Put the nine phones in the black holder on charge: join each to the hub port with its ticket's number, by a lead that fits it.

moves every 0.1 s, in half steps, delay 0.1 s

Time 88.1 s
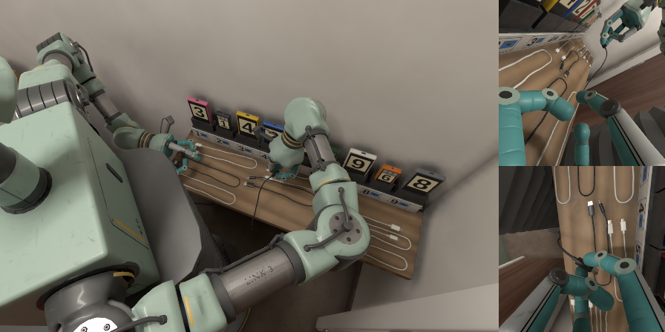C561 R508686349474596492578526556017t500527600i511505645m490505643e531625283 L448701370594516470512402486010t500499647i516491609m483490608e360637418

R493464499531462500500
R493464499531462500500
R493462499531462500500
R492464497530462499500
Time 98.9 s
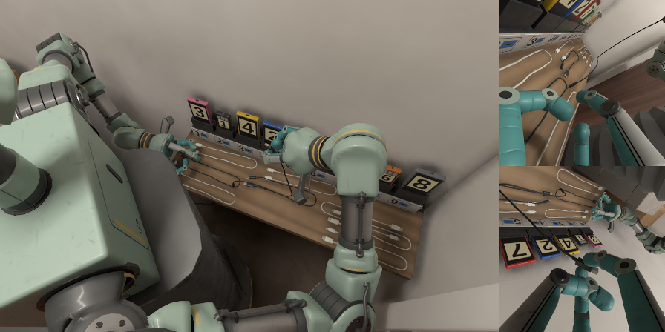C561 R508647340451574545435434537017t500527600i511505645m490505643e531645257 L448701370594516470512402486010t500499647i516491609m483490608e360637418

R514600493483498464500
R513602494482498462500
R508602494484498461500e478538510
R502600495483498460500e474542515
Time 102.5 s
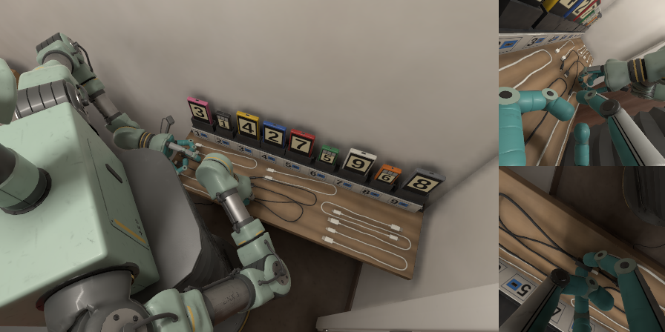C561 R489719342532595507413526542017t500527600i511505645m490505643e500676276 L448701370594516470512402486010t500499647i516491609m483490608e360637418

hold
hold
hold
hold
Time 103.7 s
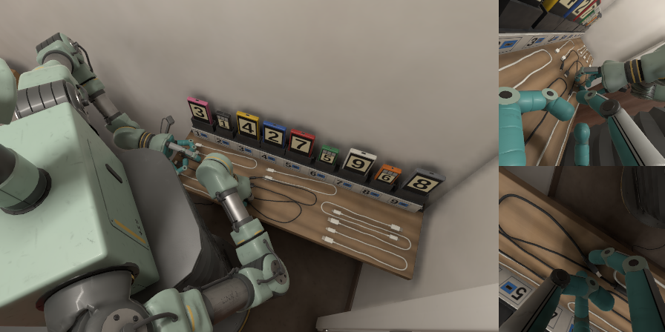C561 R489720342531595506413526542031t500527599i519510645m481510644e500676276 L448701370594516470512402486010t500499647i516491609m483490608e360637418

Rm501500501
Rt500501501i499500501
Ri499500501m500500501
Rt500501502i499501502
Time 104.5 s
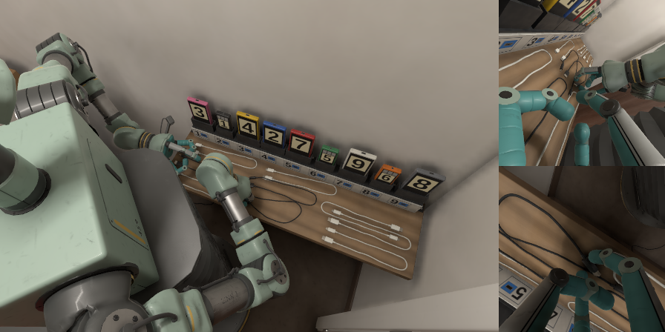C561 R488720342531595506413526542030t500528602i517510647m481511646e500676276 L448701370594516470512402486010t500499647i516491609m483490608e361637418

R499494498i504504499
R499486498501500502500i505504499
R499478498i503501499
R501470497501500506500i499498500e524476508
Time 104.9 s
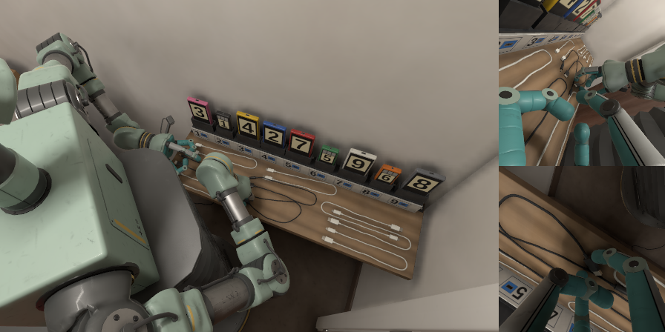C561 R489719342531595506413525542033t500528602i521513646m481511646e500676276 L448701370594516470512402486010t500499647i516491609m483490608e361637418

R503464496503498510500e537468507
R507462497502498519500i497498500e541466498
R510462497505498529500i498499500
R514462498505498538500
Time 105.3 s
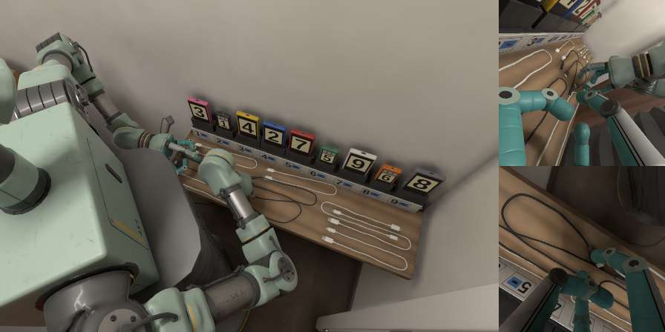C561 R489714342524597507411519542032t500528602i519511646m481511646e506671276 L448701370594516470512402486010t500499647i516491609m483490608e360637418

R514464498507496543500
R516464497508496545500
R516466497508496545500
R517466498508496545500
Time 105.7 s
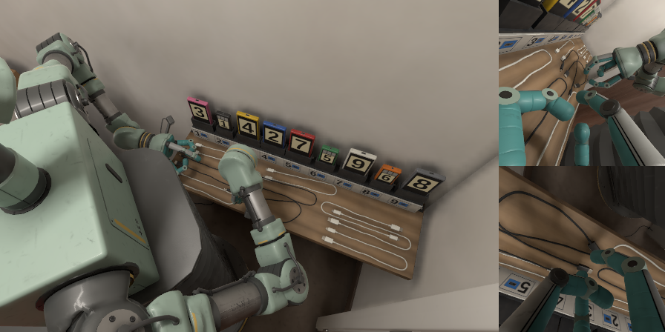C561 R491708342501599511409496540031t500528602i518511646m481511646e510669271 L448701370594516470512402486010t500499647i516491609m483490608e361637418

R517466498508496545500
R517466498508496545500e511498481
R514466498507496543500
R512472497507496537500
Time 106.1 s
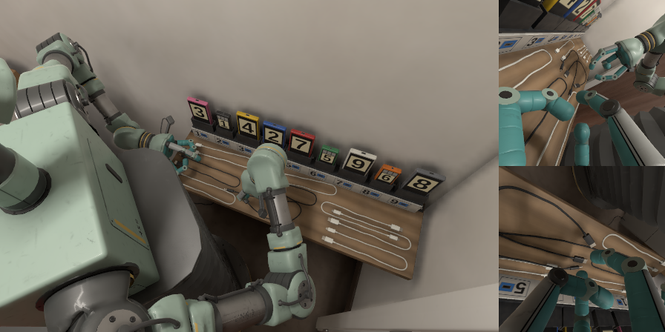C561 R493703343476596515412472538031t500528602i518511646m481511646e513669267 L448701370594516470512402486010t500499647i516491609m483490608e360637418

R510478497504498527500
R505484497504498518500
hold
hold
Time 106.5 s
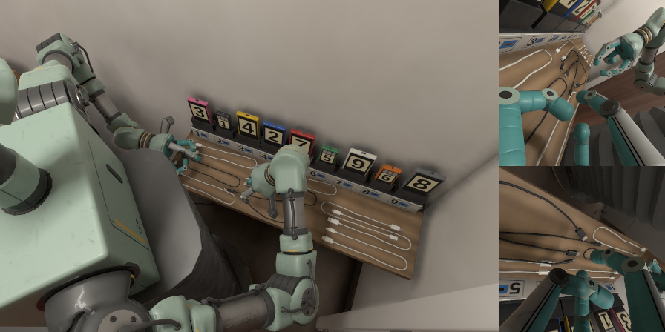C561 R494700343461591517417458536031t500528602i518511646m481511646e514668266 L448701370594516470512402486010t500499647i516491609m483490608e360637418

R499498498
hold
hold
hold
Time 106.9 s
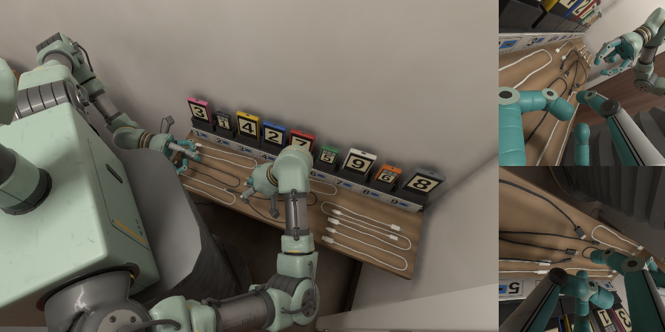C561 R494700343460590517417457535031t500528602i518511646m481511646e514668266 L448701370594516470512402486010t500499647i516491609m483490608e360637418

hold
Rt500498506i502501502m498501502
Rt500483526i515508505m485508505
Rt500445547i534519505m467519505
Rt500404538i545526500m456526500
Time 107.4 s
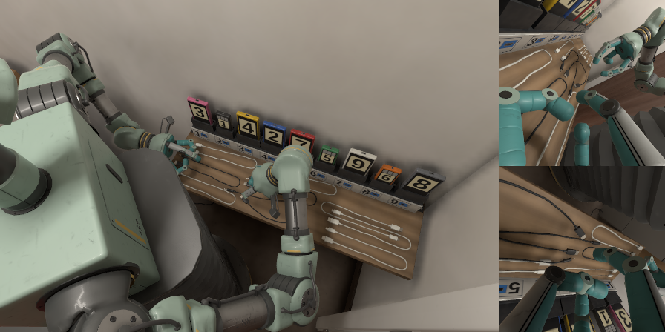C561 R494700343461590517417457535040t500509631i533519651m467519651e514668266 L448701370594516470512402486010t500499647i516491609m483490608e360637418

Rt500416518i538522495m462522495
Rt500445497
Rt500477494
hold
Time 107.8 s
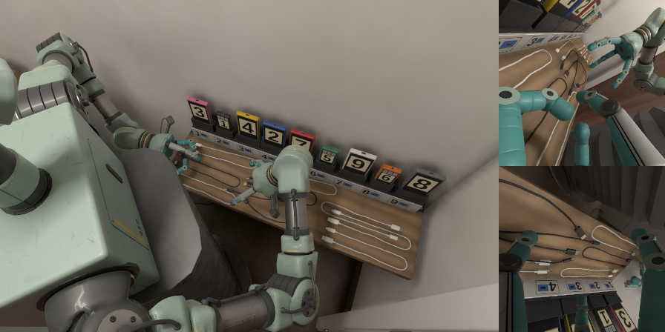C561 R494700343461590517417457535142t500422648i569540647m430540647e514668266 L448701370594516470512402486010t500499647i516491609m483490608e360637418

hold
R511498495500502500500t500512500i493496500m507496500
R526500490497504499500t500515500i489494500m510494500
R554500483497508499500i490494500m510495500
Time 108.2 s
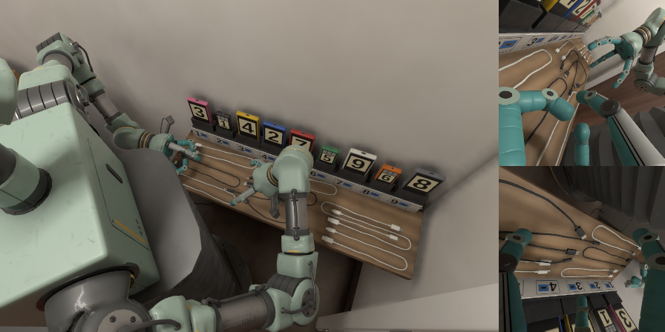C561 R496700342461590517417457536129t500429647i564537647m436537647e514668265 L448701370594516470512402486010t500499647i516491609m483490608e360637418

R579502475496512497500t500506499i490495499m509495499
R602504468496516497500t500504500i490494500m509495500e521484474
R616504464495518498500t500504500i490494500m509494500e522482476
R622504463495520498500t500505500i489494500m510494500
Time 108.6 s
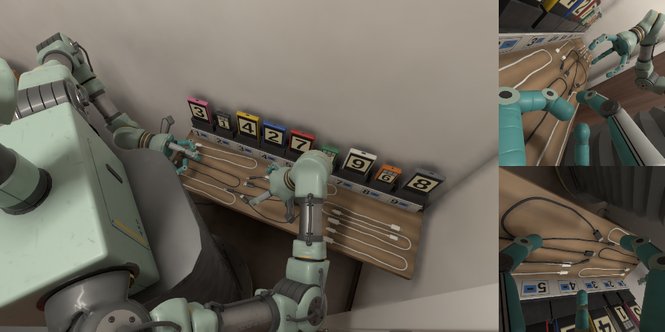C561 R510701338463591518420459543106t500436647i551530647m447531647e518665261 L448701370594516470512402486010t500499647i516491609m483490608e360637418

R624504462495520498500t500507500i490494500m510494500
R617504466495518498500t500508500i490494500m510494500
R608504466496516497500t500508500i490494496m510494498
R585502474496514497500t500508500i490494492m510494494
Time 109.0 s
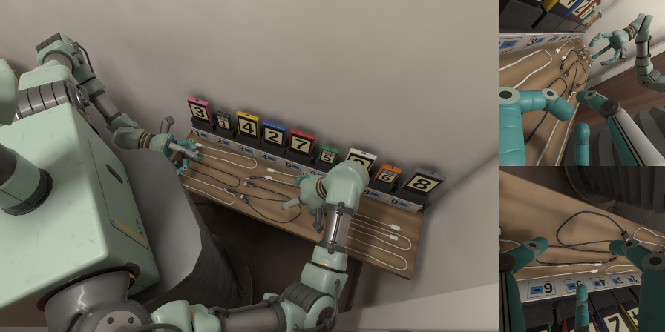C561 R530702333465592519424461552081t500446647i539522646m459523646e522661259 L448701370594516470512402486010t500499647i516491609m483490608e360637418

R561500479t500508500i489493487m510494490
R534500488t500510498i490494490m511494488
R516498492499502498500t500512493i490495494m510495492
Rt500512490i491495498m509495496
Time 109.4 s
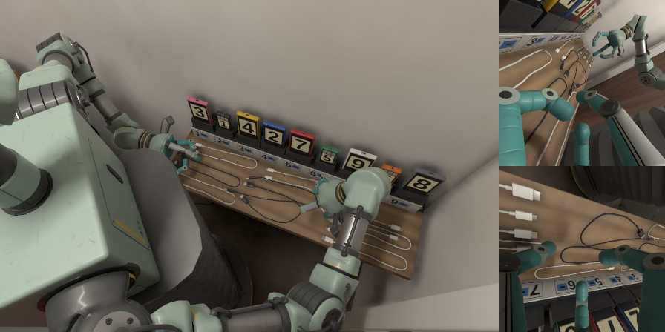C561 R538702331467592519426462556052t500458644i526515633m473515634e523659259 L448701370594516470512402486010t500499647i516491609m483490608e360637418

Rt500512488i495497499m508495498
Rt500510492i495497499m505497499
Rt500508496i496498500m505497500
Rt500506499 L501496497
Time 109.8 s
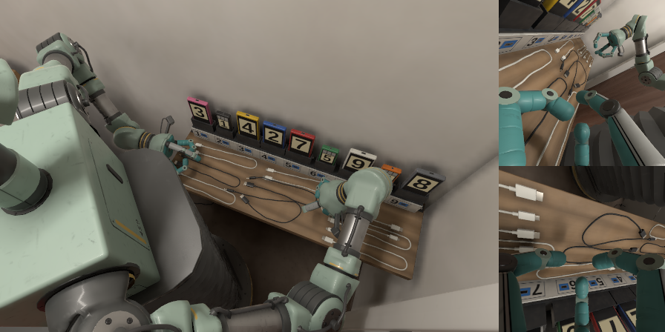C561 R538702331467593519426462556032t500472633i519511632m481511633e523659259 L448701370594516470512402486010t500499647i516491609m483490608e360637418

Rt500505500 L505496497499498498500
Rt500504500 L515494499500494496500
Ri498499499m502499499 L528492502499488494500
Rt500506497i493496495m507496495 L539490503501484493500
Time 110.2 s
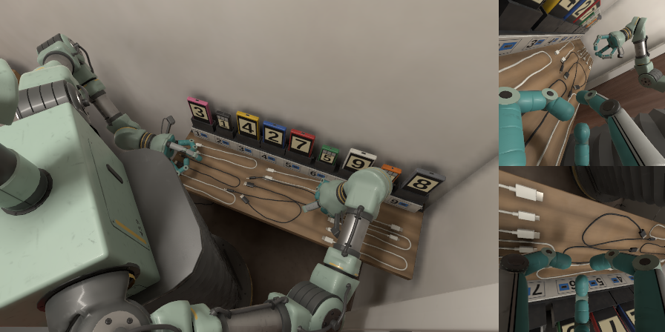C561 R538702331467593519426462556025t500477633i517510633m483510633e523659259 L450701371595514473511401487010t500499647i516491609m483490608e361639418

Rt500501499i498499499m502499499 L552490506500478491500e514540489
Rt500505498i495497497m506497497 L563488507500474491500e520548486
Rt500500502i504502503m496502503 L572488507500470491500e527558482
Rm496502502 L577488507499468494500e529564477
